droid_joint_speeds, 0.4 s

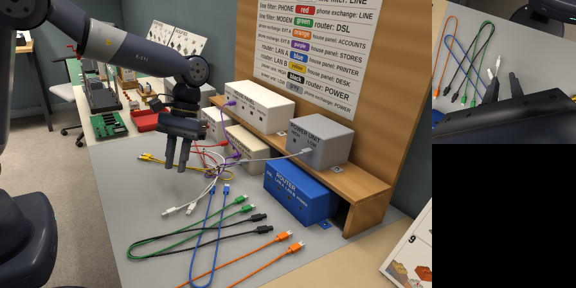R joints 2 34 78 -14 86 144, 474 -64 103, -30 -23 -92, -61 79 0, 25. Torso joints 372. Base. Camera 299 -643 486, 39 79 -48, 90 -44 1

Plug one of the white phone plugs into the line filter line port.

[0.36, 0.07, 0.10, 0.19, -0.08, 0.54, 0.77, 0.000, 0.000, 0.000, 0.000]
